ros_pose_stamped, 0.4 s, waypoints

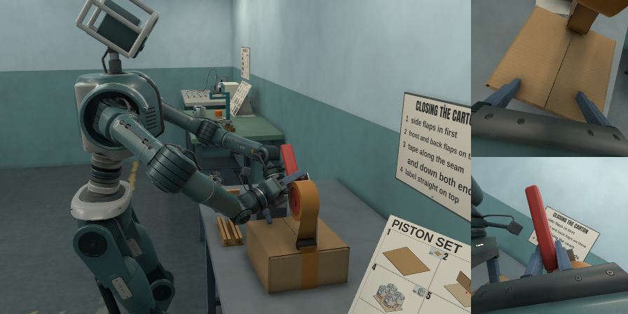R 548 -240 283, 88 37 30, 8 -74 67, 23. L 535 -173 128, 17 -56 -81, -96 -29 0, 109. Base. Camera 234 -1321 667, 12 95 -28, 99 -13 -1
right_pose: {position: {x: 0.5480, y: -0.2400, z: 0.2827}, orientation: {x: 0.494, y: 0.328, z: 0.790, w: 0.155}}
right_gripper: {position: 0.0228}
left_pose: {position: {x: 0.5348, y: -0.1730, z: 0.1282}, orientation: {x: 0.766, y: -0.566, z: 0.245, w: 0.182}}
left_gripper: {position: 0.1093}
base: {forward: 0.0000, left: 0.0000, turn_left: 0.000}

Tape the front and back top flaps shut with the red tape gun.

right_pose: {position: {x: 0.5469, y: -0.2249, z: 0.2766}, orientation: {x: 0.491, y: 0.338, z: 0.787, w: 0.161}}
right_gripper: {position: 0.0000}
left_pose: {position: {x: 0.5347, y: -0.1719, z: 0.1241}, orientation: {x: 0.768, y: -0.565, z: 0.239, w: 0.183}}
left_gripper: {position: 0.1094}
base: {forward: 0.0000, left: 0.0001, turn_left: 0.000}
